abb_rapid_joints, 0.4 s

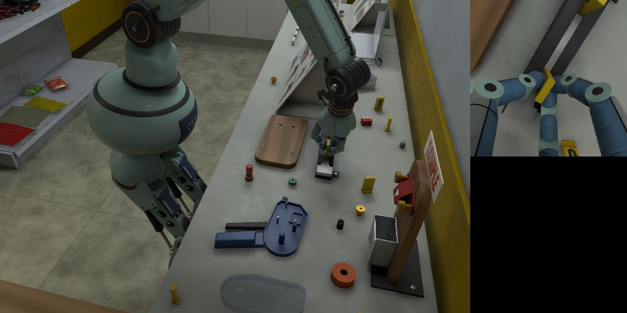R joints 16 41 95 25 47 -36, 492 -74 58, -3 29 -96, 100 5 -2, 2, tips 0 -14 146, 5 4 144, -6 4 146. Torso joints 280. Base. Camera 463 -983 704, -20 76 -62, 97 25 0
MoveAbsJ [15.6,40.5,94.6,24.5,46.7,-36.5], vmax, fine, tool0;
g_MoveTo 2.4;
Set_thumb [0.0,-14.1,146.1];
Set_index [5.0,4.4,144.0];
Set_middle [-5.8,3.6,145.8];
Set_torso [280.3];
Set_base [0.0,0.0,0.0];

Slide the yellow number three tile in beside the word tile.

MoveAbsJ [9.8,39.0,97.7,25.8,43.6,-32.2], vmax, fine, tool0;
g_MoveTo 13.4;
Set_thumb [2.0,7.9,133.1];
Set_index [-14.9,-8.6,128.0];
Set_middle [11.4,-15.2,129.7];
Set_base [-0.3,-0.1,0.0];
